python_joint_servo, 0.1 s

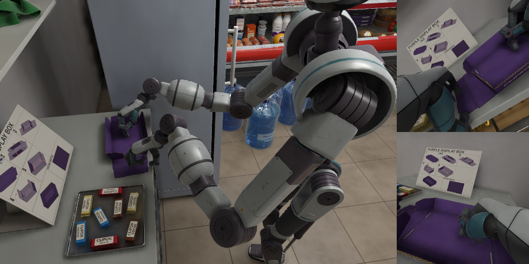R joints 37 14 -7 78 53 -68 -14, 776 -150 17, -6 45 -89, 92 37 13, 0, tips 50 100 104, 28 68 154, 8 43 95. L joints 39 21 -51 106 -7 -94 65, 649 51 19, 10 11 -99, -94 -31 -13, 32, tips 23 -22 136, 24 -94 138, 8 -54 93. Torso joints 556. Base. Camera 277 881 948, 12 -75 -65, -99 -15 -1
right.servo_j([0.639, 0.251, -0.117, 1.361, 0.922, -1.181, -0.240])
right.gripper.move(0.000)
right.move_thumb(0.050, 0.100, 0.104)
right.move_index(0.028, 0.068, 0.154)
right.move_middle(0.008, 0.043, 0.095)
left.servo_j([0.673, 0.360, -0.887, 1.842, -0.128, -1.645, 1.127])
left.gripper.move(0.032)
left.move_thumb(0.023, -0.022, 0.136)
left.move_index(0.024, -0.094, 0.138)
left.move_middle(0.008, -0.054, 0.093)
torso.move(0.556)
base.move(0.000, 0.000, 0.000)

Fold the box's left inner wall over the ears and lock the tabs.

right.servo_j([0.644, 0.248, -0.126, 1.335, 0.907, -1.176, -0.245])
right.move_thumb(0.048, 0.100, 0.103)
right.move_index(0.029, 0.079, 0.157)
left.servo_j([0.670, 0.354, -0.896, 1.814, -0.137, -1.624, 1.123])
left.move_thumb(0.023, -0.021, 0.137)
left.move_middle(0.008, -0.054, 0.092)
torso.move(0.554)
